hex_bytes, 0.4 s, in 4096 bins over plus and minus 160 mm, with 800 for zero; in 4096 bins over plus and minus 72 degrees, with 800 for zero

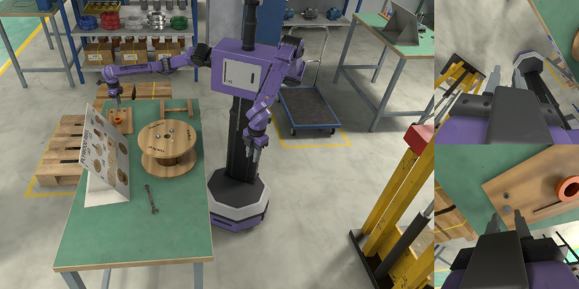R -557 1066 1570, 1 100 0, -2 0 -100, 34. L 174 867 931, 0 100 0, -66 0 75, 28. Base. Camera 1981, 2 66 75, 100 -3 0

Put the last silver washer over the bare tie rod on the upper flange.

800800800800800800A2D800800800800800800B2E800800800
